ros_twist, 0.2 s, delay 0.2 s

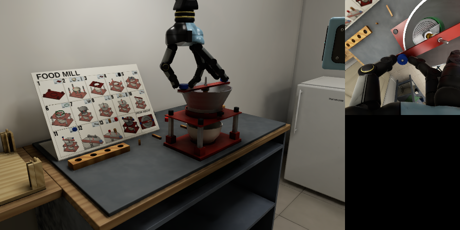R 547 -3 256, 0 0 -100, -76 -65 0, 28, tips 0 -26 176, 30 121 160, 0 25 178, -30 125 157. Base. Camera 175 722 393, 47 -83 -29, -87 -50 0

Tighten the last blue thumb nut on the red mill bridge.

twist: {linear: {x: -0.001, y: 0.004, z: -0.001}, angular: {x: 0.00, y: 0.00, z: -1.70}}
gripper: {position: 0.009}
thumb: {thumb_x: 0.000, thumb_y: 0.089, thumb_z: -0.028}
index: {index_x: 0.000, index_y: -0.026, index_z: 0.026}
middle: {middle_x: 0.000, middle_y: -0.098, middle_z: -0.048}
ring: {ring_x: 0.000, ring_y: -0.035, ring_z: 0.030}
cmd_vel: {linear: {x: 0.000, y: 0.000}, angular: {z: 0.00}}
